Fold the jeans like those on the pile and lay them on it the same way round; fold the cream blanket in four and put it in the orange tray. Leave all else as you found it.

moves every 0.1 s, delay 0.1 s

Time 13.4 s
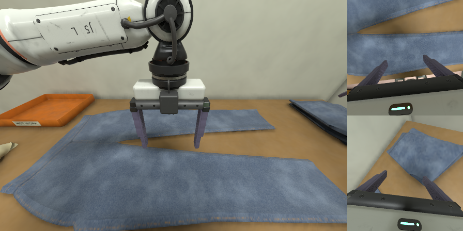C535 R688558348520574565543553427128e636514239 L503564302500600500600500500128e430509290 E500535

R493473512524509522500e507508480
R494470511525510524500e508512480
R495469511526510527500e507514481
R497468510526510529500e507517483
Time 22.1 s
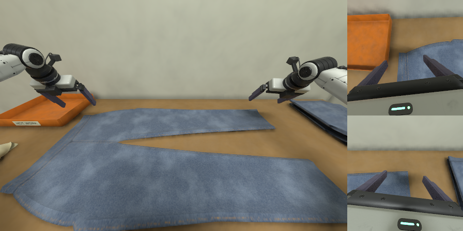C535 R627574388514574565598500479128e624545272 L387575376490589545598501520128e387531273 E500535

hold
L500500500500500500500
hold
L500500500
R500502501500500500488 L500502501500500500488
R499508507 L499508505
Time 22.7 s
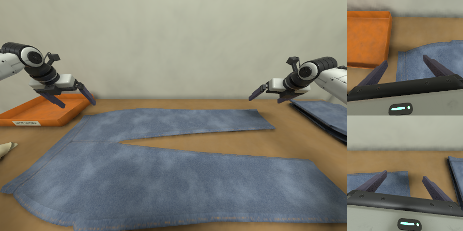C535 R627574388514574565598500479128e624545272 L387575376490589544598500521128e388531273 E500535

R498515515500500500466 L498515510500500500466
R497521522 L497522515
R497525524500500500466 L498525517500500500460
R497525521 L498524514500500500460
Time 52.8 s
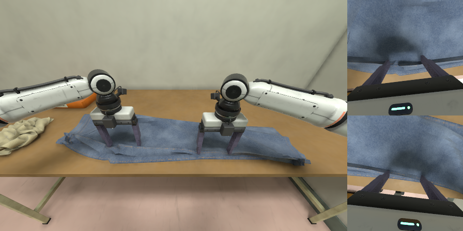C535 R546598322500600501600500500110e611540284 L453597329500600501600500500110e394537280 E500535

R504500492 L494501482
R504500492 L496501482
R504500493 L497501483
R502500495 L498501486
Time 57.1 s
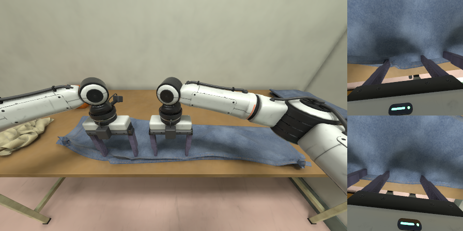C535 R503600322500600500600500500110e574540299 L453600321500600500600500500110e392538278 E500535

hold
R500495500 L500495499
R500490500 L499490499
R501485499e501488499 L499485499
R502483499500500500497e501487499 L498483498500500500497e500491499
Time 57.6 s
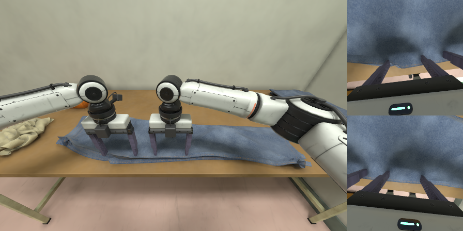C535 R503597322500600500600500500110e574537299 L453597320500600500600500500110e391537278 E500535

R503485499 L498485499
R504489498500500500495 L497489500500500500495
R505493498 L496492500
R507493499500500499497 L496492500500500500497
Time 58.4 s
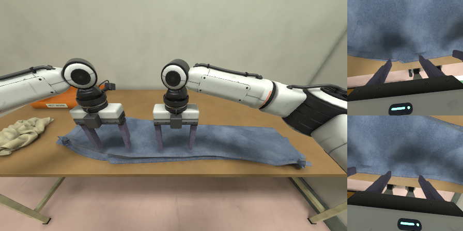C535 R509588320500600500600500500098e580533297 L449587320500600500600500500098e390533276 E500535

R517495498 L492493501
R519495498500500500497 L491494500500500500497
R521495498 L490494500
R522495498500500500497 L490494501500500500497
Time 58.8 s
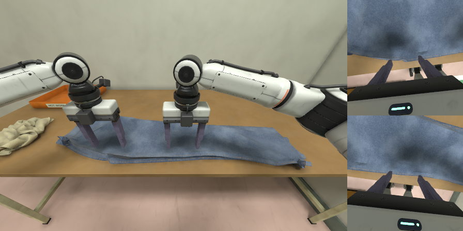C535 R516586319500600500600500501092e587533296 L446584320500600500600500500092e388532274 E500535

R524495498 L489495501
R526496498499500499496 L488495501500500501497
R528496498e524493489 L487495501
R530496497500500500497e526487486 L487495502500500500497
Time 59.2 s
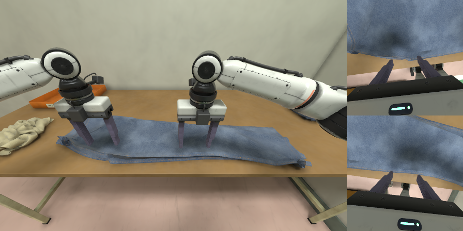C535 R527584318500600500600500501085e597532292 L441582321500600500600500500086e386532271 E500535

R532496497e528490484 L486495501
R533496498 L485495501500500500497
R536497498 L484496502
R537497497499500499494 L484497502500500501496
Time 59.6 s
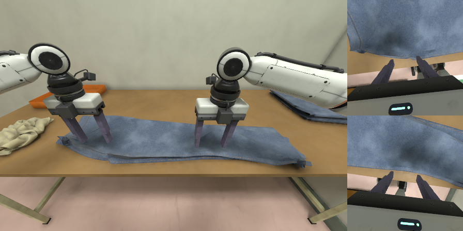C535 R541582317500600501600500501082e610530284 L434580321500600500600500500080e384532268 E500535

R539497497 L484497502
R541497497500500500497 L482497503500500500497
R543498497 L481497503
R544498497500500499497 L481497502500500500497
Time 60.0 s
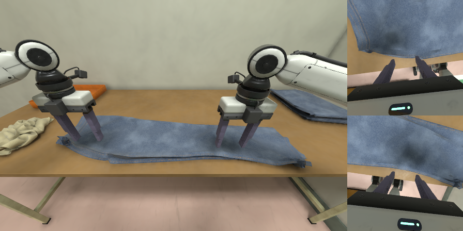C535 R559580316499600501600501501073e622532274 L427578322500600500600500500073e382532266 E500535

R546498497 L480498503e495498492
R547498497499500500496 L479498504500500500497e496497493
R549499497 L479498504
R551499497500501499497e518502471 L478498503500500501497
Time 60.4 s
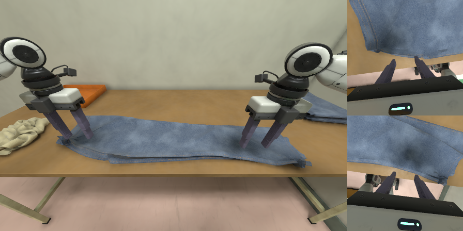C535 R579579315499600500600501501066e631534262 L418577324501600500600499500067e380532262 E500535

R553499497e517500469 L477499503
R554499497e514503472 L477499504500500500497
R551500497 L478499504
R546500497500500499497 L480500504
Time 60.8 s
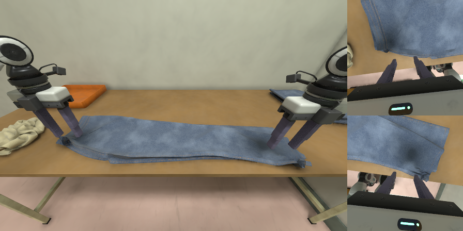C535 R599579314499600500600501500063e637535252 L409577325501600500600499500061e378532261 E500535

R537499497 L484500503
R526500498 L488500502
R514500499
L498500501
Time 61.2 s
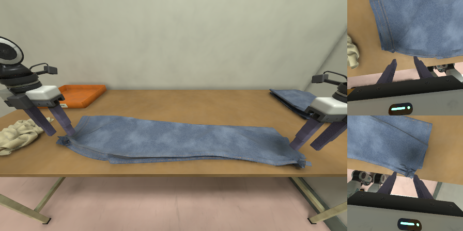C535 R616579312500600500600500500060e639537245 L402577326501600500600499500061e378533259 E500535

hold
hold
B502500500
B510500500
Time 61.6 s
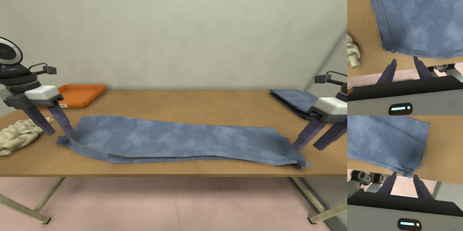C535 R617579312500600500600500500060e640537245 L402577327500600500600500500061e378533259 E500535

B524500500
B539500500
R500502502 B548500500
B549500500
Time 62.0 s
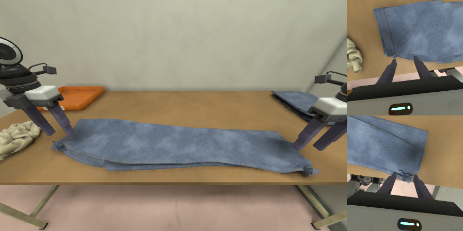C535 R617579312500600501600500500060e639537248 L402577327500600500600500500061e378533262 E500535

B542500500
B528500500
B512500500
hold
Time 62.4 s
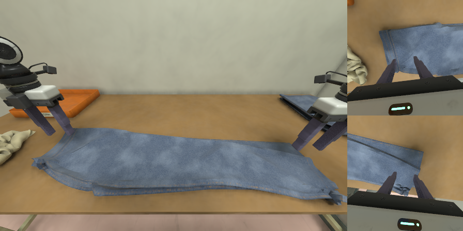C535 R617580312500600500600500500060e639537245 L402577327500600499600500500061e378532259 E500535

hold
hold
hold
hold
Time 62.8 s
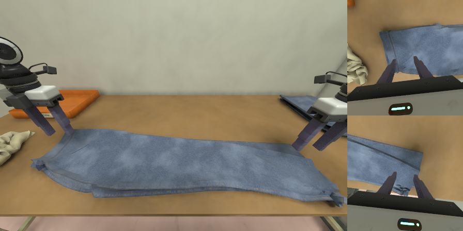C535 R617579312500600500600500500060e639537245 L402577327500600500600500500061e378533259 E500535

R503509497
R507519495
R509527493
R509530493
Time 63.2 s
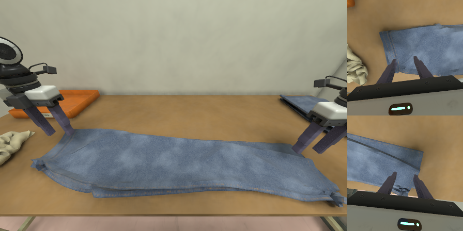C535 R619585311500600500600500500060e641539241 L402577327500600500600500500061e378533259 E500535

R507528495
R505524497
R503520499
R502516500
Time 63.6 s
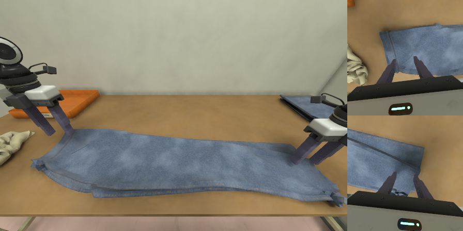C535 R621597309500600500600500500060e642541237 L402577327500600500600500500061e378533259 E500535

R501509501
R501503503
R501500508
R501501513
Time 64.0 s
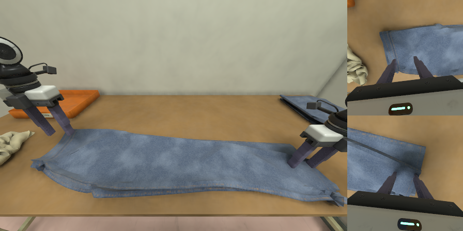C535 R622600310500600500600500500060e641541238 L402577327500600500600500500061e378533259 E500535

R501501517
R501500520500500500500
R500500522
R500500522
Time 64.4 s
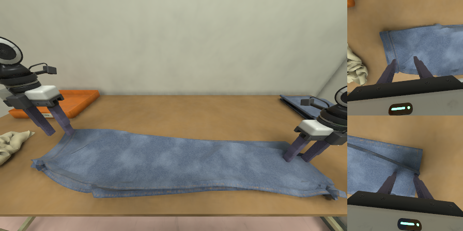C535 R622600316500600500600500500060e640541244 L402577327500600500600500500061e378533259 E500535

R500500518
R500501513
R500501507
hold
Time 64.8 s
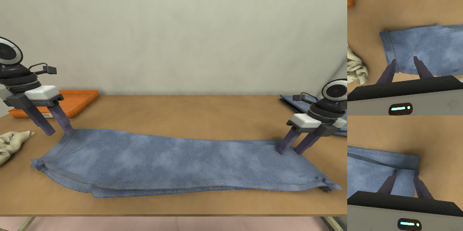C535 R622600324500600500600500500060e637542252 L402577327500600500600500500061e378533259 E500535

hold
hold
R500500502
R500499504
R500499507
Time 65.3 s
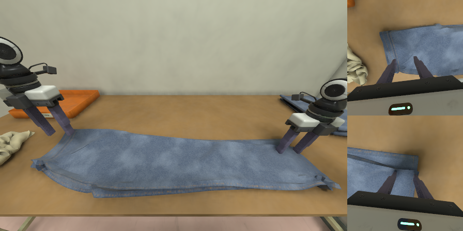C535 R622600325500600500600500500060e637542252 L402577327500600500600500500061e378533259 E500535

R500500509e497496508 Le500501500
R499500511
R498500513
R498500514
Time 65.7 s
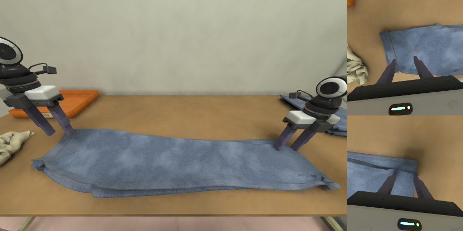C535 R622599329500600500600500500060e635541256 L402577327500600500600500500061e378533259 E500535

R499500513
R499500511
R499500509
hold
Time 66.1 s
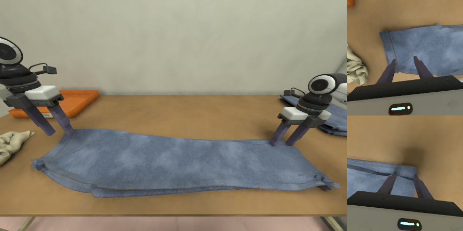C535 R621599334500600500600500500060e632541261 L402577327500600500600500500061e378533259 E500535

hold
R500500500
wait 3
R500500499
hold
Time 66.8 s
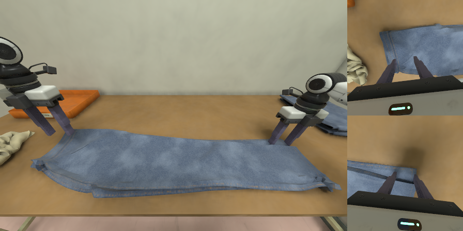C535 R621599335500600500600500500060e632541261 L402577327500600500600500500061e378533259 E500535

hold
hold
R500494498
R500488496
R500488490
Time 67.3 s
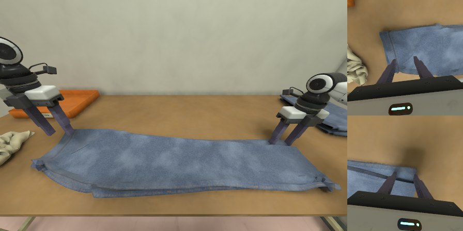C535 R621599334500600500600500500060e633540261 L402577327500600500600500500061e378533259 E500535

R501492482
R502496467
R502499456
R501500457
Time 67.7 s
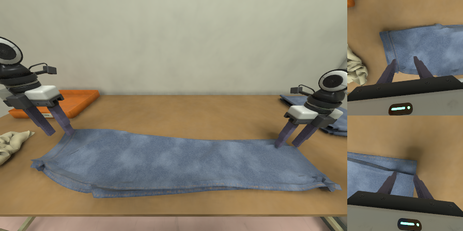C535 R622595323501600501600499500060e638540248 L402577327500600500600500500061e378533259 E500535

R500502465
R500508477
R500513487
R500513494
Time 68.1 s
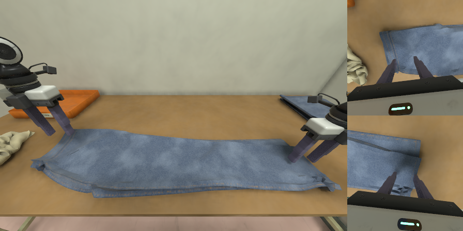C535 R622597311501600501600499500060e641541238 L402577327500600500600500500061e378533260 E500535

R500508498
R500504504
R499501509
R498500514
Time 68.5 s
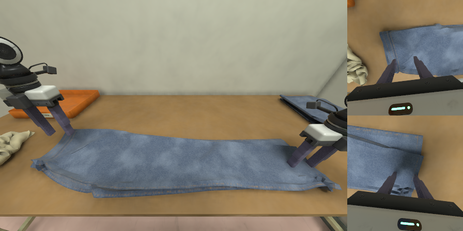C535 R622600310500600500600500500060e641541238 L402577327500600500600500500061e378533260 E500535

R498500518
R498501521
R498501522e494497520 Le500501500
R499500519
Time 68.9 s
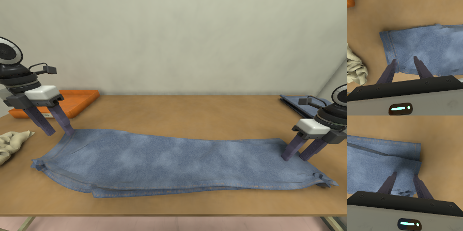C535 R621600319500600500600500500060e639541248 L402577327500600500600500500061e378533260 E500535

R499500515
R499501508
hold
hold
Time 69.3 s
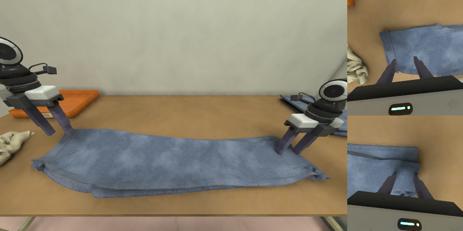C535 R620600324500600500600500500060e637541251 L402577327500600500600500500061e378533260 E500535

R501501500
R501502500
hold
R500503500
R500503500500500500492
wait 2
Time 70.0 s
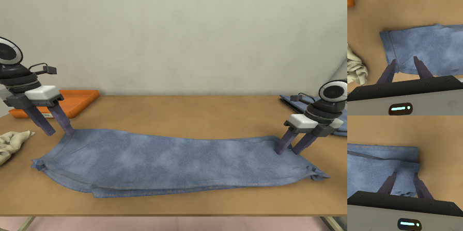C535 R620600324500600500600500500060e638541251 L402577327500600500600500500061e378533260 E500535

hold
hold
hold
R500502500500500500494
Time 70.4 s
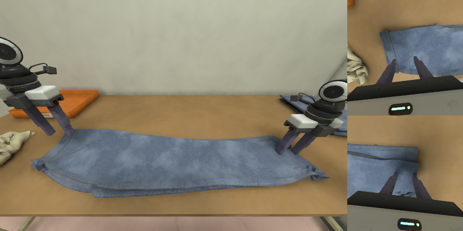C535 R621600324500600500600500500053e638541251 L402577327500600500600500500061e378533260 E500535

hold
hold
R500502500500500501492
hold
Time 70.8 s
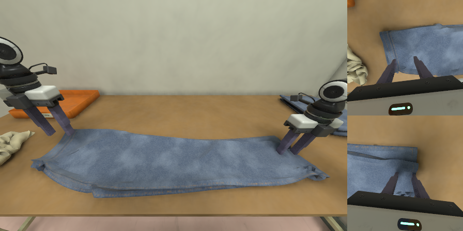C535 R620600324500600500600500500040e638541251 L402577327500600500600500500061e378533260 E500535

hold
R500503500
R500503500499500500493
hold
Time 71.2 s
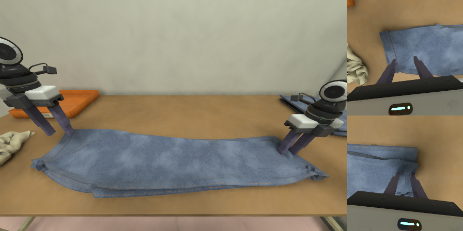C535 R621600324500600500600500500034e638541251 L402577327500600500600500500061e378533260 E500535

hold
hold
R500503500500500500493
hold
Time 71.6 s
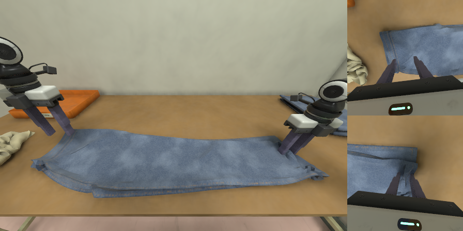C535 R621600324500600500600500500028e637541251 L402577327500600500600500500061e378533260 E500535

hold
hold
R500503500500500500492
hold
hold
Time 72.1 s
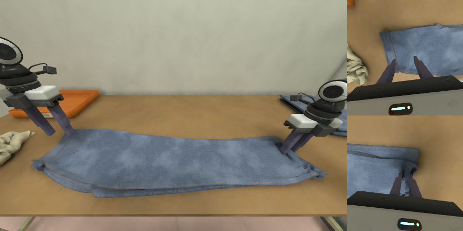C535 R620600324500600500600500500021e638541251 L402577327500600500600500500061e378533260 E500535

hold
R501503500500500500492
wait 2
R501503499499500500500
R501504499499500500492
